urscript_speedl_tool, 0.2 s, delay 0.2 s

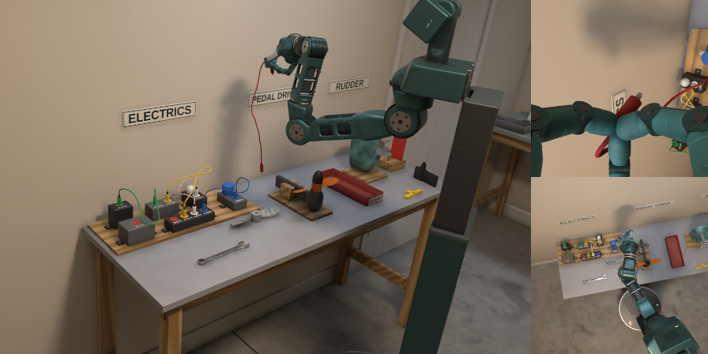R 58 411 1854, -53 66 54, -3 62 -78, 1, tips 0 -11 137, 5 3 134, -9 5 137. Base. Camera 1773, 4 41 91, 100 -9 0

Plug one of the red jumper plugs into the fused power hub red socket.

speedl(in_tool([-0.187, 0.159, -0.030, -0.23, -0.38, -0.29]), a=5)
rq_move(255)
set_thumb([0.000, 0.000, 0.000])
set_index([0.000, 0.000, 0.000])
set_middle([0.000, 0.000, 0.000])
set_base([0.000, 0.000, 0.00])
